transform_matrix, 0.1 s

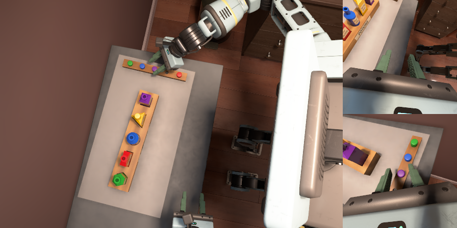R 591 -257 61, 60 35 -72, 50 -87 0, 42. L 372 181 190, 5 -70 -71, -100 -8 1, 42. Base. Camera 453 90 1076, 4 -17 -98, -98 -19 -1
right matrix: 0.626 0.495 0.602 0.591 0.353 -0.869 0.347 -0.257 0.695 -0.005 -0.719 0.061; gripper: 0.042
left matrix: 0.063 -0.997 0.052 0.372 -0.707 -0.081 -0.703 0.181 0.705 0.008 -0.709 0.190; gripper: 0.042
base: 0.000 0.000 0.000

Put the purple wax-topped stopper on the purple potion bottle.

right matrix: 0.625 0.495 0.603 0.591 0.359 -0.869 0.341 -0.256 0.693 0.004 -0.721 0.053
